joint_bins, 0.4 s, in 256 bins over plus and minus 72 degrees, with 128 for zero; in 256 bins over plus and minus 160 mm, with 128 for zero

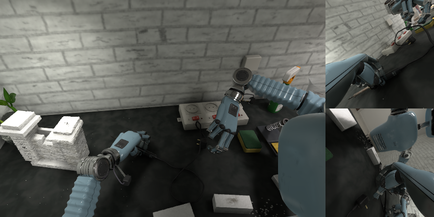R joints 98 46 -67 72 140 -93 -128, 526 13 88, 20 45 -87, -95 29 -7, 54, tips 16 54 128, 26 125 127, 7 125 127, -10 63 72, -21 60 62. L joints 11 59 16 114 85 -49 -20, 567 282 23, 19 -18 -96, -82 51 -26, 12, tips 17 -73 126, 27 -100 127, 7 -102 127, -10 -65 58, -22 -63 51. Torso joints 190. Camera 79 249 642, 76 -8 -65, -11 -99 0

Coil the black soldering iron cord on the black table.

117 125 133 112 134 127 114 130 128 128 128 128 128 128 128 128 128 128 128 128 128 128 128 128 128 128 128 128 128 128 0 128 128 128 128 128 128 128 128 128 128 128 128 128 128 128 129
